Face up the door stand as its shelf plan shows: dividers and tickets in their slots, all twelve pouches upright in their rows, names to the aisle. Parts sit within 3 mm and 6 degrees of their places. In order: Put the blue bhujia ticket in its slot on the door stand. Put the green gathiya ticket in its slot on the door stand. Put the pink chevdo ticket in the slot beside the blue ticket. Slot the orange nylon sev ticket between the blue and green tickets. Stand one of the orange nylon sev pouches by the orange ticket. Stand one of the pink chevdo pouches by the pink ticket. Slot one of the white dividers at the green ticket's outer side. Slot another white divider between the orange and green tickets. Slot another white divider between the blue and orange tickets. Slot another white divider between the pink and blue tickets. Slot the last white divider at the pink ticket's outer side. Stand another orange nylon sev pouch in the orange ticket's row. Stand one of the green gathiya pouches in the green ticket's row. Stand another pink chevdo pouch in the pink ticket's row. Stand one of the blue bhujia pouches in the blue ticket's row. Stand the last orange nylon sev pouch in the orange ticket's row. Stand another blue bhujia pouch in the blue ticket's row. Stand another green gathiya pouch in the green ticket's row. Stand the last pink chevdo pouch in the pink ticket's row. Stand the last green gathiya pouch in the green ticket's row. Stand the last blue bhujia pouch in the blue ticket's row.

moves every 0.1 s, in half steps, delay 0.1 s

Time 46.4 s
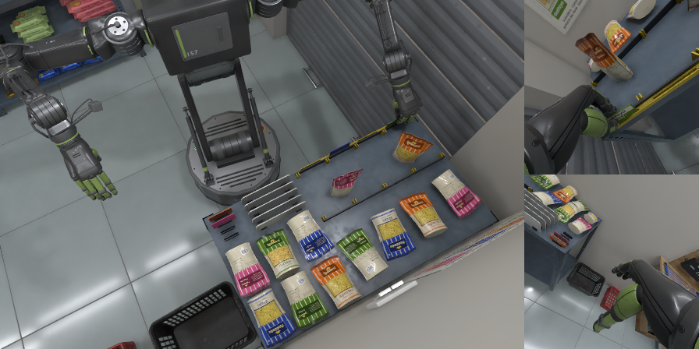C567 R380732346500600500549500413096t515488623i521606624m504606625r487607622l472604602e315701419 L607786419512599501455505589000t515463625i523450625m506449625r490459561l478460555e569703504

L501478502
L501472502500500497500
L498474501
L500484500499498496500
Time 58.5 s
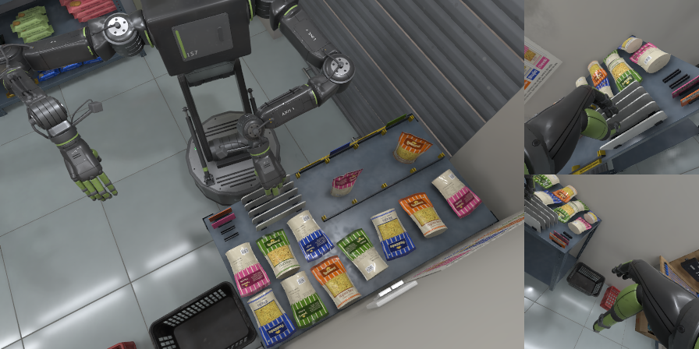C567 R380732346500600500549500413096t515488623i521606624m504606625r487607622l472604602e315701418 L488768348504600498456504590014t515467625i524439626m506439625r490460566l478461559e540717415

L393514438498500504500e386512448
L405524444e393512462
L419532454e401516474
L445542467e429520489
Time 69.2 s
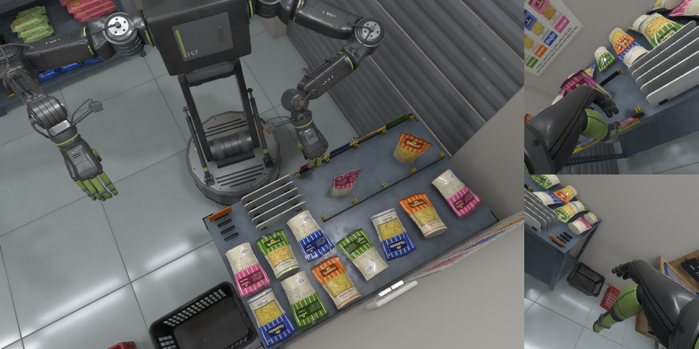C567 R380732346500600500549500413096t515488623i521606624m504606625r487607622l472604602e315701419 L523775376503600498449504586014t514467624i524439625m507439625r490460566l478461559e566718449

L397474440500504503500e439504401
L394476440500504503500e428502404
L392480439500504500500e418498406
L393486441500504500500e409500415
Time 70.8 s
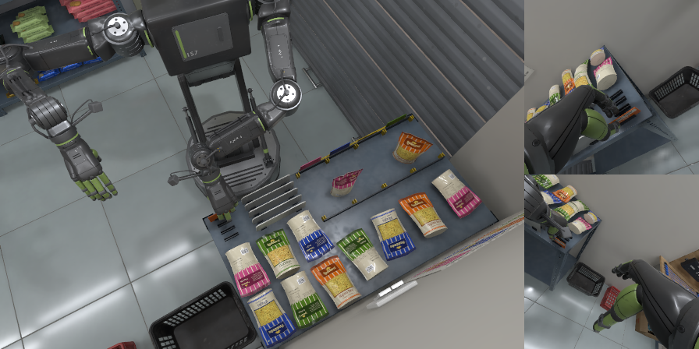C567 R380732346500600500549500413096t515488623i521606624m504606625r487607622l472604602e315701418 L454784336501600498455502589013t514467624i524439625m507439625r490460566l478461559e506726403

hold
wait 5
L502500503
hold
hold
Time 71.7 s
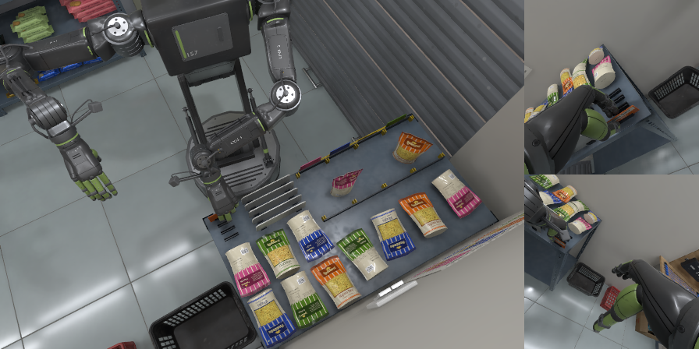C567 R380732346500600500549500413096t515488623i521606624m504606625r487607622l472604602e315701418 L454785336501600498455503589013t514467624i524439625m507439625r490460566l478461559e506727403

hold
Lt501495500i500505500m500505500
hold
Li500505500m500505500
Lt500496500i500506500m500505500
Lt500496500i500505500m500505500
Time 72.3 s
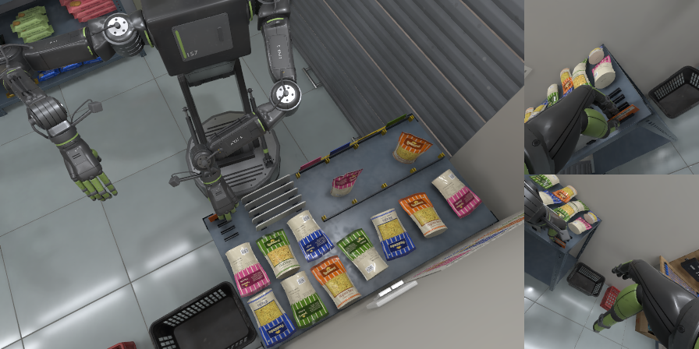C567 R380732346500600500549500413096t515488623i521606624m504606625r487607622l472604602e315701418 L454785336501600498455503589004t515463624i524444626m507444625r490460566l478461559e506727403

Lt500496500i500504500m500505500
L501488502t500497499i499502499m500501499
L501472502t500496498i499503498m499501498r500499498l500500498
L501452502t500495498r500500497
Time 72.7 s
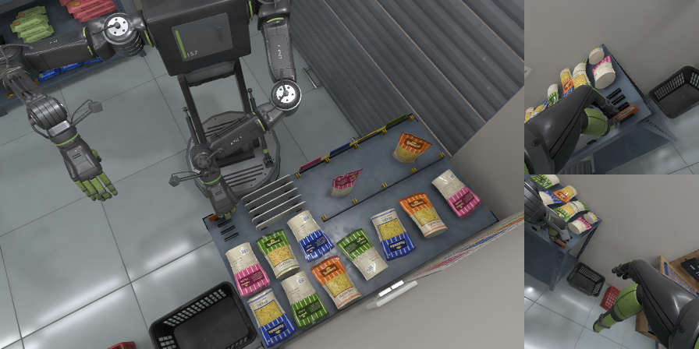C567 R380732346500600500549500413096t515488623i521606624m504606625r487607622l472604602e315701418 L454784336501600498455503589000t515462625i524447626m507447626r490460566l478461559e506726403

L502438503r500500497l501500497
L518436512t501496499r500500497l501499498
L543442524499500498500e551466503
L569452540500502497500
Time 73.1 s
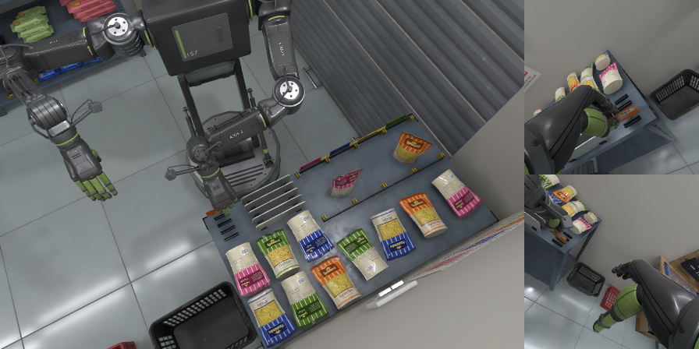C567 R380732346500600500549500413096t515488623i521606624m504606625r487607622l472604602e315701418 L456773337501600497455503589000t515461624i524448625m506446625r490460562l479461556e509721403

L591462554
L606474560502500496500
L612482563502500496500e607488552
L611488564502500496500e603482560
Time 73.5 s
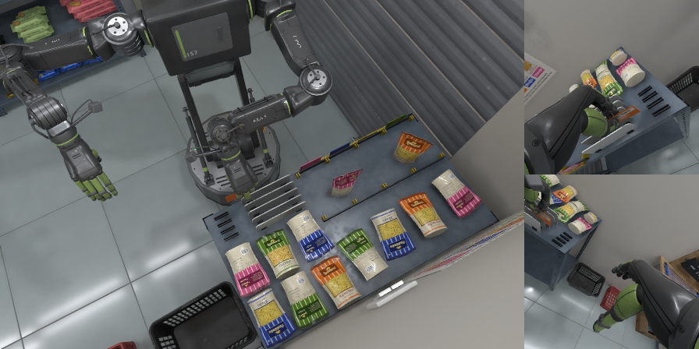C567 R380732346500600500549500413096t515488623i521606624m504606625r487607622l472604602e315701419 L474764347504600497456504590000t515461624i524448625m506446625r490459561l479460556e529717409

L611490564502500496500
L613494565502500496500
L615498566502502496500
L615498566502500496500e583486601
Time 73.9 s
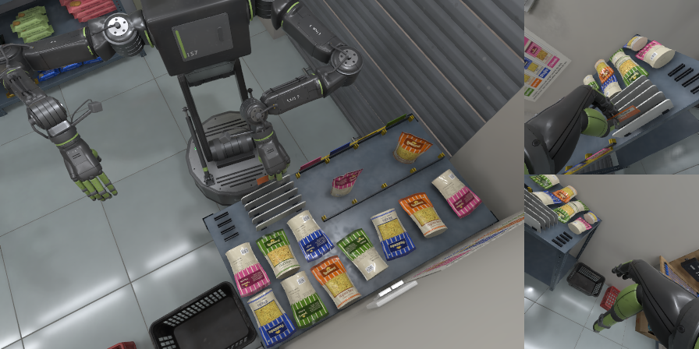C567 R380732346500600500549500413096t515488623i521606624m504606625r487607622l472604602e315701419 L498762360507600498456505590000t515461624i524448625m506446625r490459561l479460556e551714424

L611500564502500496500e570484604
L611502564502500496500e561484611
L611504564502500496500e551488618
L611504564502500496500e540488623
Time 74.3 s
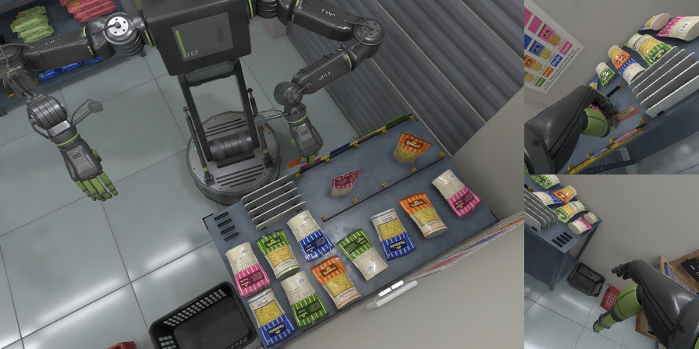C567 R380732346500600500549500413096t515488623i521606624m504606625r487607622l472604602e315701419 L523762374510600499457505590000t515461624i524448625m506446625r490459561l479460556e567711447

L611506564502502496500e529486626
L612508563e519482628
L611510564502500496500e508482619
L611512564
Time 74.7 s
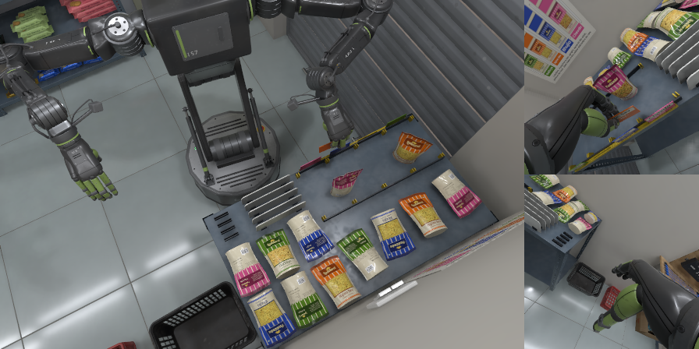C567 R380732346500600500549500413096t515488623i521606624m504606625r487607622l472604602e315701419 L547763387512599500458505591000t515461624i524448625m506446625r490459561l479460556e573708475

L608514561500500497500
L603516557499500496500
L589518550
L567522541500500497500
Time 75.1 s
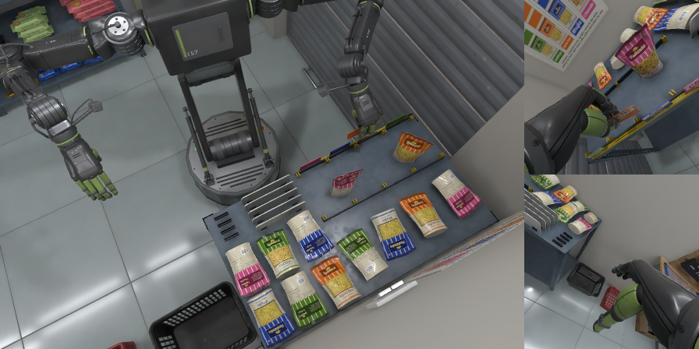C567 R380732346500600500549500413096t515488623i521606624m504606625r487607622l472604602e315701419 L570766400515599500458506591000t515461624i524448625m506446625r490459561l479460556e571705496

L543526526
L525532514
L509536506
L500530500
